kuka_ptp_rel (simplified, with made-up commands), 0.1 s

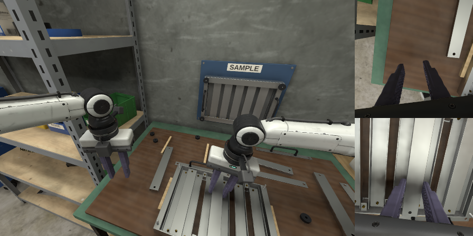R joints 85 63 -91 123 85 -80 -86, 389 -233 51, 6 10 -99, 55 83 12, 34. L joints 104 19 -106 82 105 -81 47, 506 75 104, 0 0 -100, -23 -97 0, 40. Torso joints 394. Base. Camera 156 -25 507, 82 -24 -52, -28 -96 0

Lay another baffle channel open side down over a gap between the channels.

R: PTP_REL {A1 -0.44, A2 -0.05, A3 -0.21, A4 -0.09, A5 -0.49, A6 0.40, A7 0.00}
R: GRIP(24.4)
